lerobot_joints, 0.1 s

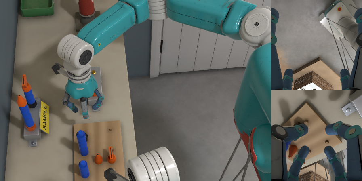R joints 52 63 -47 92 -97 89 40, 489 -348 945, 1 12 -99, -100 8 0, 40, tips 0 -26 123, 26 0 123, 0 27 123, -26 0 123. L joints 97 37 -69 98 -78 95 -9, 415 61 1108, 0 0 -100, 0 -100 0, 126, tips 0 73 123, 73 0 123, 0 -73 123, -73 0 123. Torso joints 487. Base. Camera 517 348 1965, -14 -57 -81, -97 25 0
{"right_j1.pos": 51.8, "right_j2.pos": 62.7, "right_j3.pos": -46.6, "right_j4.pos": 91.8, "right_j5.pos": -96.7, "right_j6.pos": 88.6, "right_j7.pos": 40.1, "right_grip.pos": 31, "right_thumb_x.pos": 0.0, "right_thumb_y.pos": -26.4, "right_thumb_z.pos": 123.3, "right_index_x.pos": 26.3, "right_index_y.pos": 0.0, "right_index_z.pos": 122.7, "right_middle_x.pos": 0.0, "right_middle_y.pos": 26.8, "right_middle_z.pos": 123.1, "right_ring_x.pos": -26.3, "right_ring_y.pos": 0.0, "right_ring_z.pos": 122.9, "left_j1.pos": 96.9, "left_j2.pos": 37.2, "left_j3.pos": -68.9, "left_j4.pos": 97.7, "left_j5.pos": -77.9, "left_j6.pos": 95.0, "left_j7.pos": -8.5, "left_grip.pos": 100, "left_thumb_x.pos": 0.0, "left_thumb_y.pos": 72.7, "left_thumb_z.pos": 123.1, "left_index_x.pos": 72.8, "left_index_y.pos": 0.0, "left_index_z.pos": 123.1, "left_middle_x.pos": 0.0, "left_middle_y.pos": -72.8, "left_middle_z.pos": 123.1, "left_ring_x.pos": -72.8, "left_ring_y.pos": 0.0, "left_ring_z.pos": 123.1, "t1.pos": 486.9, "forward.pos": 0.0, "left.pos": 0.0, "turn_left.pos": 0.0}

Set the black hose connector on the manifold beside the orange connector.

{"right_j1.pos": 53.9, "right_j2.pos": 57.7, "right_j3.pos": -48.8, "right_j4.pos": 88.9, "right_j5.pos": -97.8, "right_j6.pos": 86.8, "right_j7.pos": 19.8, "right_grip.pos": 32, "right_thumb_x.pos": 0.0, "right_thumb_y.pos": -26.6, "right_thumb_z.pos": 123.3, "right_index_x.pos": 26.0, "right_index_y.pos": 0.0, "right_index_z.pos": 122.6, "right_middle_x.pos": 0.0, "right_middle_y.pos": 26.8, "right_middle_z.pos": 123.0, "right_ring_x.pos": -26.4, "right_ring_y.pos": 0.0, "right_ring_z.pos": 122.9, "left_j1.pos": 96.9, "left_j2.pos": 37.2, "left_j3.pos": -68.9, "left_j4.pos": 97.7, "left_j5.pos": -77.9, "left_j6.pos": 95.0, "left_j7.pos": -8.5, "left_grip.pos": 100, "left_thumb_x.pos": 0.0, "left_thumb_y.pos": 72.7, "left_thumb_z.pos": 123.1, "left_index_x.pos": 72.8, "left_index_y.pos": 0.0, "left_index_z.pos": 123.1, "left_middle_x.pos": 0.0, "left_middle_y.pos": -72.8, "left_middle_z.pos": 123.1, "left_ring_x.pos": -72.8, "left_ring_y.pos": 0.0, "left_ring_z.pos": 123.1, "t1.pos": 487.0, "forward.pos": -0.1, "left.pos": 0.0, "turn_left.pos": 0.0}
